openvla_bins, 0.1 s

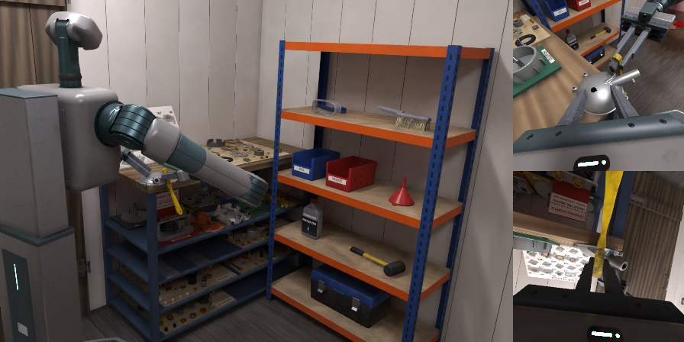R -390 21 1898, -79 9 61, -58 25 -78, 21. L -489 3 1946, 72 62 30, 15 28 -95, 58. Base. Camera 1470, 4 -96 -28

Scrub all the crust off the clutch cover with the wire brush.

130 139 130 128 128 128 1 128 128 128 128 128 128 115 128 128 128
